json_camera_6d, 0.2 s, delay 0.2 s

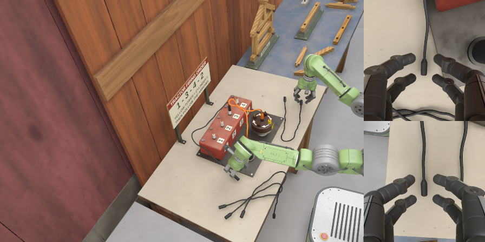R 660 -121 1849, 6 66 75, -96 -16 22, 26, tips 19 -21 147, 18 21 147, -18 21 147, -18 -21 147. L 248 229 1603, -5 49 87, 74 -57 36, 26, tips 18 21 147, 18 -21 147, -18 -21 147, -18 21 147. Base. Camera 1423, -16 -67 -73
{"right": {"position": [0.660, -0.121, 1.849], "rotation": [-0.266, 0.737, -0.621, -0.962, -0.160, 0.222], "gripper": 0.026, "thumb": [0.019, -0.021, 0.147], "index": [0.018, 0.021, 0.147], "middle": [-0.018, 0.021, 0.147], "ring": [-0.018, -0.021, 0.147]}, "left": {"position": [0.248, 0.229, 1.603], "rotation": [-0.675, -0.660, 0.329, 0.736, -0.573, 0.360], "gripper": 0.026, "thumb": [0.018, 0.021, 0.147], "index": [0.018, -0.021, 0.147], "middle": [-0.018, -0.021, 0.147], "ring": [-0.018, 0.021, 0.147]}, "base": [0.000, 0.000, 0.000]}

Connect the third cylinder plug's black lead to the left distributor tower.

{"right": {"position": [0.660, -0.122, 1.849], "rotation": [-0.266, 0.737, -0.621, -0.962, -0.161, 0.221], "gripper": 0.026, "thumb": [0.019, -0.021, 0.147], "index": [0.018, 0.021, 0.147], "middle": [-0.018, 0.021, 0.147], "ring": [-0.018, -0.021, 0.146]}, "left": {"position": [0.247, 0.236, 1.618], "rotation": [-0.690, -0.612, 0.387, 0.724, -0.583, 0.370], "gripper": 0.025, "thumb": [0.018, 0.021, 0.147], "index": [0.018, -0.020, 0.147], "middle": [-0.018, -0.020, 0.147], "ring": [-0.018, 0.020, 0.147]}, "base": [0.000, 0.000, 0.000]}
